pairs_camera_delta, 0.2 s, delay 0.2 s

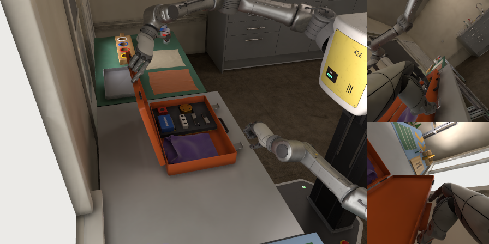R -190 -184 1168, -59 72 36, 21 57 -79, 61, tips 10 -2 133, 16 104 135, 7 47 80, -11 43 71. L 274 65 1281, -35 33 88, 31 92 -23, 35, tips 13 -16 134, 17 -86 135, 7 -47 80, -11 -44 71. Base. Camera 938, 0 -79 -62

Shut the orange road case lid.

R: position x=-1 y=+1 z=+1 rotation rx=+0.0 ry=+0.0 rz=+0.1 grip=-4 thumb thumb_x=+0 thumb_y=+5 thumb_z=+0 index index_x=+0 index_y=-3 index_z=+0 middle middle_x=+0 middle_y=+0 middle_z=+0 ring ring_x=+0 ring_y=+0 ring_z=+0 | L: position x=+0 y=+1 z=+1 rotation rx=+0.0 ry=+0.1 rz=-0.1 grip=+1 thumb thumb_x=+1 thumb_y=+0 thumb_z=+0 index index_x=+0 index_y=+0 index_z=+0 middle middle_x=+0 middle_y=+0 middle_z=+0 ring ring_x=+0 ring_y=+0 ring_z=+0 | base forward=+0 left=+0 turn_left=+0.0
